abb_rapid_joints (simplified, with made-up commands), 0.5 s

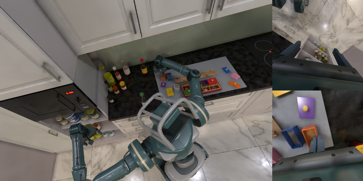R joints 79 47 -66 76 79 -103 59, 545 -330 48, 0 0 -100, 54 84 0, 2. L joints 5 111 14 108 117 -101 23, 336 421 205, 0 0 -100, 0 100 0, 110. Torso joints 268. Base. Camera -152 150 1118, 55 -16 -82, -55 -81 -21
T_ROB_R: MoveAbsJ [78.6,46.7,-66.1,75.8,78.5,-102.9,58.8], v10, fine, tool0;
T_ROB_R: g_MoveTo 2.1;
T_ROB_L: MoveAbsJ [5.2,111.1,14.3,108.2,116.6,-101.0,22.6], v10, fine, tool0;
T_ROB_L: g_MoveTo 110.0;
Set_torso [268.3];
Set_base [0.0,0.0,0.0];

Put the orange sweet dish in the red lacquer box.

T_ROB_R: MoveAbsJ [83.9,48.8,-66.8,78.5,81.7,-106.9,54.5], v100, fine, tool0;
T_ROB_R: g_MoveTo 0.0;
T_ROB_L: MoveAbsJ [5.5,110.8,14.1,108.5,116.4,-101.0,22.7], v10, fine, tool0;
Set_torso [269.9];
Set_base [-0.1,-0.1,0.0];
